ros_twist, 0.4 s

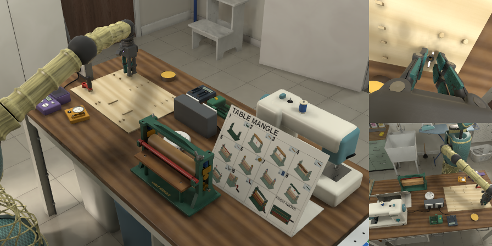R 948 70 45, 0 0 -100, 7 100 0, 24. Base. Camera -268 -1744 1204, 54 62 -57, 75 -66 -1

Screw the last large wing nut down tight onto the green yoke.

twist: {linear: {x: 0.000, y: -0.001, z: -0.019}, angular: {x: 0.00, y: 0.00, z: 0.00}}
gripper: {position: 0.024}
cmd_vel: {linear: {x: 0.000, y: 0.000}, angular: {z: 0.000}}
